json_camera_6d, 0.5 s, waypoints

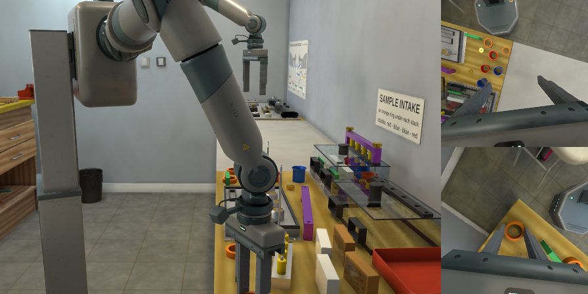R 61 294 817, -1 98 22, -51 -19 84, 51. L 136 -229 1716, 0 97 22, -40 -21 89, 128. Base. Camera 483, 0 -98 -22
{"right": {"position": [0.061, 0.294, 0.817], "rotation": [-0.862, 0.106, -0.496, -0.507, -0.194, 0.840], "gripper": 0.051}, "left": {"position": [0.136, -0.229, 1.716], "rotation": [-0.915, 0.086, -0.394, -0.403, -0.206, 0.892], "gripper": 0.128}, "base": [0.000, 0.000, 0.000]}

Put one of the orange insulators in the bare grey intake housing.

{"right": {"position": [0.065, 0.228, 0.819], "rotation": [-0.862, 0.108, -0.495, -0.507, -0.192, 0.841], "gripper": 0.041}, "left": {"position": [0.137, -0.229, 1.717], "rotation": [-0.915, 0.086, -0.394, -0.403, -0.206, 0.892], "gripper": 0.128}, "base": [0.000, -0.001, 0.001]}
